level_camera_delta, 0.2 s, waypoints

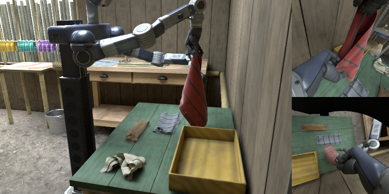R 249 185 1249, 29 82 -50, -41 57 71, 0, tips 15 44 124, 21 53 126, 5 50 126, -13 47 122, -28 49 109. L 243 370 1289, -52 64 -56, -73 0 69, 22, tips 15 -28 124, 21 -65 126, 4 -66 125, -12 -66 122, -28 -69 109. Base. Camera 580, -1 30 95, 100 2 0

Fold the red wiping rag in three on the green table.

R500500500500500500500t503525488i498482492m500490495r500501500l500500500 L500500500500500500499t500500500i500500500m500500500r500500500l500500500 B500500500
